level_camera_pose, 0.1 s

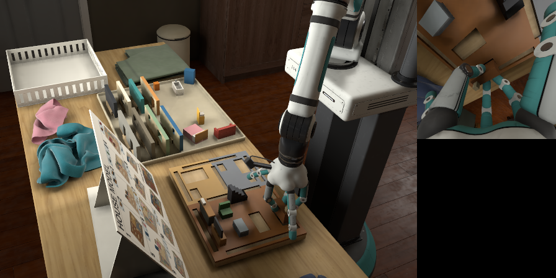R 219 802 795, -1 100 -2, 93 1 37, 22, tips 0 -17 149, 113 -37 128, 12 17 148, -12 17 148, -113 -37 128. Base. Camera 867, 2 60 80, 100 -3 0
R555701449499600498593501537022t500500500i500500500m500500500r500500500l500500500 B500500500

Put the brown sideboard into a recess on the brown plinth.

R555701449499600498593502537007t500502498i499500501m500498499r501498499l501500501
